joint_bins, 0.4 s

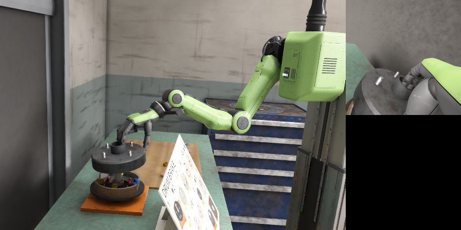R joints 29 -9 86 -61 -9, 684 -62 1022, 29 7 -95, 94 16 30, 72, tips 15 -5 124, 21 82 126, 8 82 126, -10 44 56. Torso joints 819. Base. Camera 884 1001 1380, -30 -93 -22, -95 29 6

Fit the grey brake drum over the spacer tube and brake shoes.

125 128 124 136 127 152 128 128 128 128 128 128 128 128 128 128 128 128 128 128 128 128
